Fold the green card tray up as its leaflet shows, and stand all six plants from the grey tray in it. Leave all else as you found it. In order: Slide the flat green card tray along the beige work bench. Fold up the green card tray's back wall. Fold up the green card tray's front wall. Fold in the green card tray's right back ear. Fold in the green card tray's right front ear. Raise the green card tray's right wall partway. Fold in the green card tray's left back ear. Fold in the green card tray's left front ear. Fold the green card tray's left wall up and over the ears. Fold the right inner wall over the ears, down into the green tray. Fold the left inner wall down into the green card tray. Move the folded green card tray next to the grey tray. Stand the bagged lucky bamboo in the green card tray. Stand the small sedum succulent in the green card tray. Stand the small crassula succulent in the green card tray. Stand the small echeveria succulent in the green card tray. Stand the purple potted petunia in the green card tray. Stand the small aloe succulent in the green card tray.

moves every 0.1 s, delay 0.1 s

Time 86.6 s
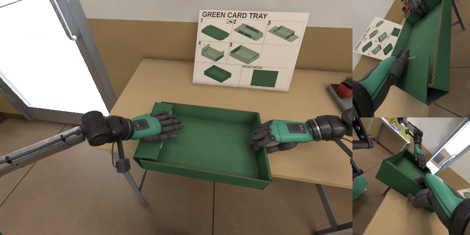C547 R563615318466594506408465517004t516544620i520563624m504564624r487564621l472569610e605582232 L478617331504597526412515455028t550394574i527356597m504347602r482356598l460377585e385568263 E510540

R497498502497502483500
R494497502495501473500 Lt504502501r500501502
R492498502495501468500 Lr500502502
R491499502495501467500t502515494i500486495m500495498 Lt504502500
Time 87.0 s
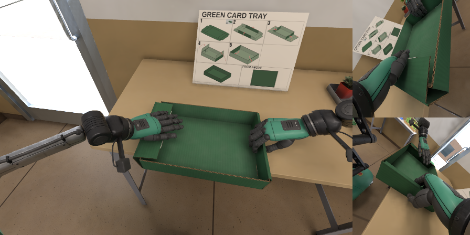C547 R563614318485599502403485518004t516544621i520562624m505563624r488563621l473566609e607579236 L478617331503597525412515455028t549394575i527356597m504347602r482354596l460377585e385568263 E510540

R492500502494501467500t502516493 Lr500501501l500501501
R495501502496501474500t502518493
R498501501498500487500t502520491i500488496r500498500 Lt503501500
Rt502522490 Lr500501501
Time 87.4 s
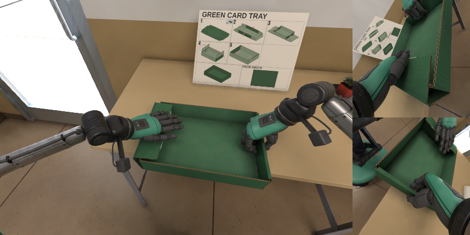C547 R562614319529595494406530518005t516540623i521560623m505561623r488560620l473565609e605575247 L478617331503597525412515455029t551395574i527356597m504347602r482355597l460377585e385568263 E510540

R501501500500500500500
Lt501500501
L496498498500501495500
Rr500497499 L493488497499503484500t500500501
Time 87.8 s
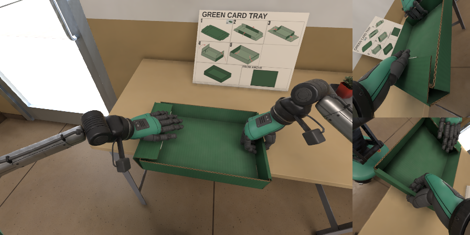C547 R562614319532595494407533518005t516540623i521560623m505561623r488560620l473565609e605574248 L478617331503597525412515455029t551395574i527356597m504347602r482355598l460377585e385568263 E510540

L489481498499504479500t499500500
L488481500500502483500t501501500r500499500
L488484502500501488500r500499499l500499500
L489485502500501490500t501500500
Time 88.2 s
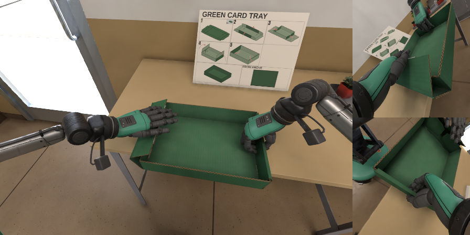C547 R562614319532595494407533518005t516540623i521560623m505561623r488560620l473565609e605574247 L475611330526593524416535458028t550395574i527356597m504347602r482356598l460378586e378554260 E510540

L488485503500500490500t499499500
L487486504500500490500t498499500l500500499
L482485506499504491500t503501500l500501500e497500488
L477482508499508492500t504501500l500500499e498508486
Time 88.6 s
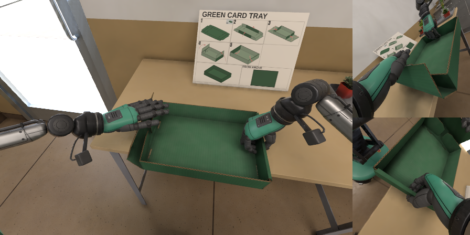C547 R562614319532595494407533518005t516540623i521560623m505561623r488560620l473565609e605574247 L470605332539589524422546458028t551394574i527356597m504347602r482355597l460377585e375546258 E510540

L473481509500512494500t505501500e501516489
L469483512501519500500
L465486513500525505500t502501500
L464487514500527507500t501500500
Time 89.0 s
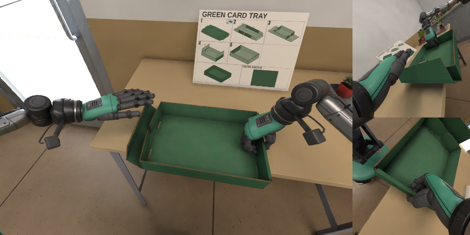C547 R562614319532595494407532518005t516540623i521560623m505561623r488560620l473565609e605574248 L461598335549585518421552468029t555396574i527356597m504347602r482355597l460377585e375551254 E510540

L464488514500528508500
L464488515500528508500t499500500
L469489513499524508500t501500500
L483494507499514506500t499500500
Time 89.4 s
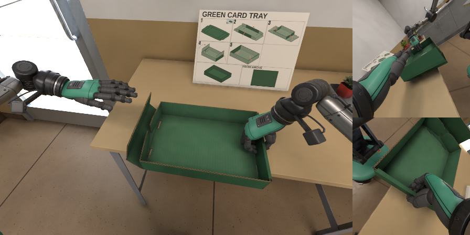C547 R562614319532595494407533518005t516540623i521560623m505561623r488560620l473565609e605574247 L446593340545589500411545502030t556396574i527356597m504347602r482355597l460377585e383560267 E510540

L495498502499505503500
Lt499500500
hold
hold
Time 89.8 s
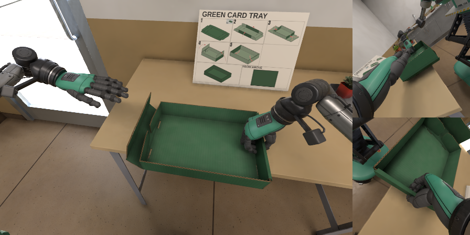C547 R562614319532595494407533518005t516540623i521560623m505561623r488560620l473565609e605574247 L439591342540591492410541518030t555396574i527356597m504347602r482355597l460377585e386561273 E510540

hold
Rm500498500 L500499499
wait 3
Lt501500500
Lt518513505i499503502m500502501
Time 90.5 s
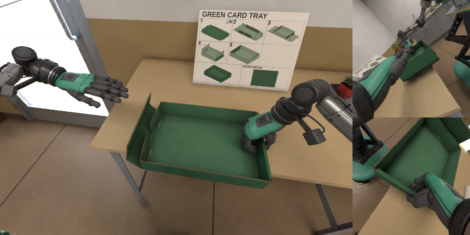C547 R562614319532595494407533518005t516540623i521560623m504561623r488560620l473565609e605574247 L439591342539592492410540517030t555396574i527356597m504347602r482355597l460377585e386561273 E510540

Lt530543520i497507505m500507504r501503502l501500500
Lt518577535i495510508m500512505r503508505l504500501
Lt480600537i495510508m500516504r504509505l507500501
Lt437598517i497507505m500515502r504508503l508498499
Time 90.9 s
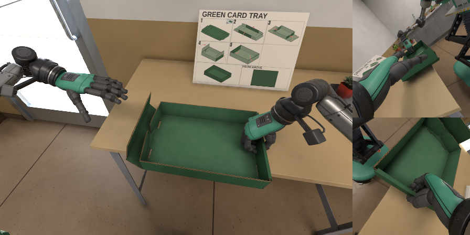C547 R562614319532595494407533518005t516540623i521560623m504561623r488560620l473565609e605574247 L439591342539592492410540517074t583450601i523365603m504357607r484361601l463377585e386561273 E510540

Lt438567500
Lt461535490r501504501
Lt486514491
Lr500502501
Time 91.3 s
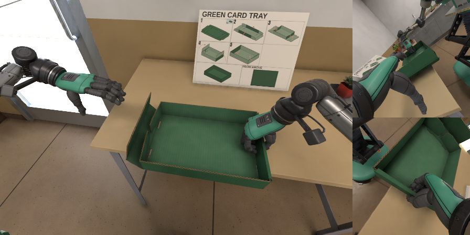C547 R562614319532595494407533518005t516540623i521560623m504561623r488560620l473565609e605574247 L439591342539592492410540517096t519533612i521370607m504369609r487368604l468376584e386561273 E510540

Lt497502496
L504501499500500498500t498495504i500504504m500505504r500504504l501502503
L513506497499500493500i500505505m500506505r500505505l501503504
L522512495497500488500t500492507i500509507m500509507r500508507l502506507
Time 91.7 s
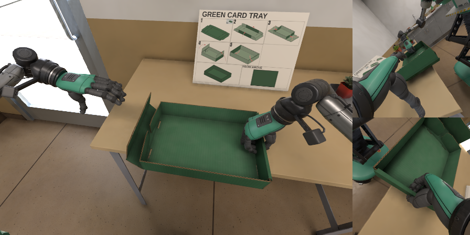C547 R562614319532595494407533518005t516540623i521560623m504561623r488560620l473565609e605574247 L441591342542591492411542517096t515534609i521372609m504371610r487371606l470376585e386561273 E510540

L526514494497501485500t500490507i500512509m500512509r500512509l502510510e509517498
L524517495498501486500t500494505i500503501m500501500r500507505l501506506e509516498
L514524497499500492500t500505496i500501501m500501500r500503502l500502502
L506528499t500502498i500504503m500504503r500503502l500503502
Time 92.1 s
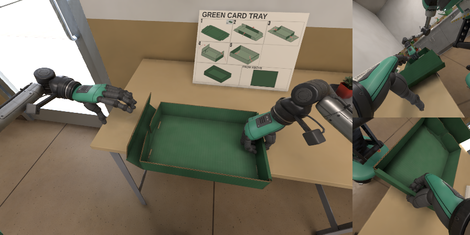C547 R562614319532595494407532518005t516540623i521560623m504561623r488560620l473565609e605574247 L451598339558581488421559516096t515525616i521381616m504380617r487381614l472385594e390568272 E510540

L504520500t500497502i500504503m500505504r500504503l500504503
L505510499t500490506i500506504m500505503r500505503l500505504
L506505499t500490506i500506503m500506503r500505503l500504503
L508503499t500493503i500506503m500504502r500506504l500505504
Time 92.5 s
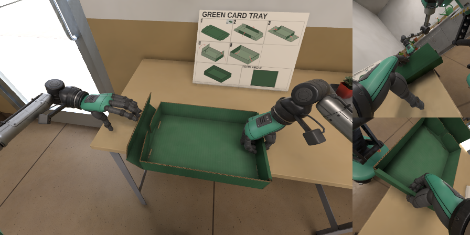C547 R562614319532595494407533518005t516540623i521560623m504561623r488560620l473565609e605574247 L452605339559580488421560516096t515524617i521385619m504384620r488385617l472388597e392571272 E510540

L509499499t500488503i500510504m500506502r500505503
L510496498t500487503i500510504m500506502r500506503l500505503
L510494498t501479504i500514504m500509502
L511495497t501486503i500510503m500507502r500504501l500503502
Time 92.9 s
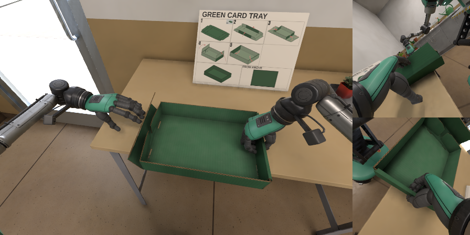C547 R562614319532595494407533518005t516540623i521560623m504561623r488560620l473565609e605574247 L457605338559580488421560516096t515508622i521397624m504392623r488392621l472395601e393572272 E510540

L516496497t501481502i500513504m500510503r500504500l500502502
L519497496t500488502i500510502m500509502r500506500l501504503
L520497496t500486502i500511502m500509502r500504500
L519498496t500488501i500507500m500508500
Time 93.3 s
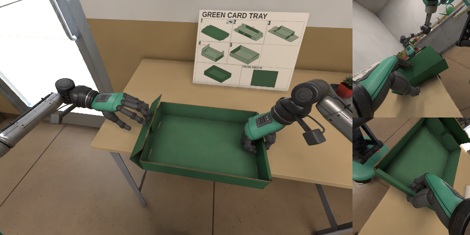C547 R562614319532595494407533518005t516540623i521560623m504561623r488560620l473565609e605574247 L463603337558580489421560516066t516488626i521412628m504403625r488398622l472399604e393573272 E510540

L519499496t500498501i500499500m500503500r500501500l500501501
L519500496t499518498i500488497m500499499r500504500
L518501497i500489497r500505500l500503501e503501502
L518501497500500501500t500512498i500493498m500501500r500505500l500505502
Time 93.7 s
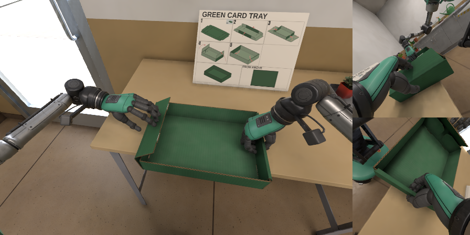C547 R562614319532595494407533518005t516540623i521560623m504561623r488560620l473565609e605574247 L471603335559580488421560516068t515491626i521409627m504407625r488401622l472401605e395575272 E510540

L517501497500500503500t500503499i500501499r500505500l500504502
L517503496501500505500t500497500i500502500r500507500l500503501
L513504498502500507500t501485500i500508501m500505500
L510506498502500508500t501480500i500510501m500507500r500506500l500503501
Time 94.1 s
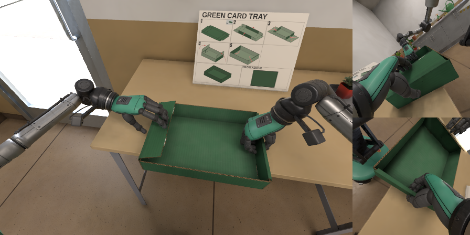C547 R562614319532595494407533518005t516540623i521560623m504561623r488560620l473565609e605574247 L477604334555583489419556516075t515498625i521407625m504408625r488407622l473408608e396575274 E510540

L507508499502499509500t501472497i500515500m500510499l500503501
L506510499502500510500i500513499m500510499r500506500l500507501
L507514499502500512500t501486497m500509499r500507500l500508500
Rt502524489r500497499 L508517498503500515500t500494499i500505499r500509500l500509500
